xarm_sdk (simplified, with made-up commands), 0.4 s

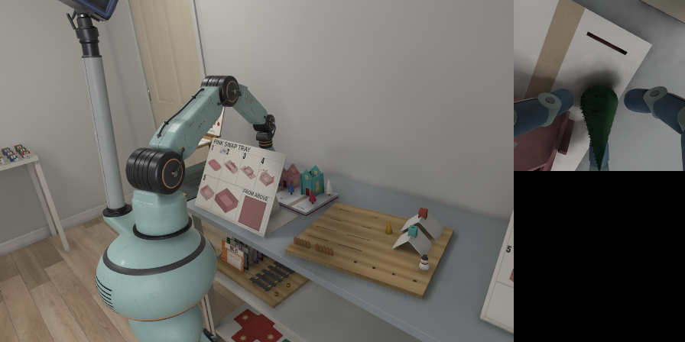R 577 213 57, -3 -1 -100, 8 100 -1, 48, tips 0 -33 146, 28 16 146, -28 16 147. Base. Camera -400 -899 701, 59 72 -38, 74 -66 -10
arm.set_servo_cartesian([577.1, 213.4, 57.1, -179.3, -1.7, 175.6])
arm.set_gripper_position(288)
arm.move_thumb(0.0, -32.6, 146.3)
arm.move_index(27.7, 16.1, 146.1)
arm.move_middle(-27.6, 15.6, 146.5)
base.move(0.0, 0.0, 0.0)

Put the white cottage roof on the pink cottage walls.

arm.set_servo_cartesian([578.5, 198.4, 117.2, -179.2, -0.9, 175.1])
arm.set_gripper_position(301)
arm.move_thumb(0.0, -33.6, 146.2)
arm.move_index(29.4, 17.3, 146.0)
arm.move_middle(-29.5, 16.3, 146.4)
base.move(0.0, 0.1, 0.0)
